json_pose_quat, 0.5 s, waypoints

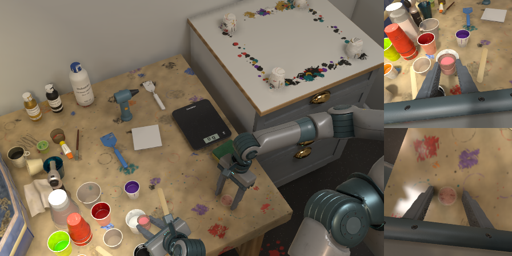R 448 278 17, -7 27 -96, 97 26 0, 66. L 439 577 112, 78 21 -59, 26 -97 0, 35. Camera -186 712 1391, 56 -27 -79, -45 -89 -1
{"right": {"position": [0.448, 0.278, 0.017], "rotation": [0.110, -0.602, -0.786, -0.085], "gripper": 0.066}, "left": {"position": [0.439, 0.577, 0.112], "rotation": [0.060, -0.884, -0.117, -0.449], "gripper": 0.035}}

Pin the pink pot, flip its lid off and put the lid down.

{"right": {"position": [0.448, 0.274, 0.031]}, "left": {"position": [0.469, 0.586, 0.110], "rotation": [0.039, -0.944, -0.126, -0.302], "gripper": 0.030}}
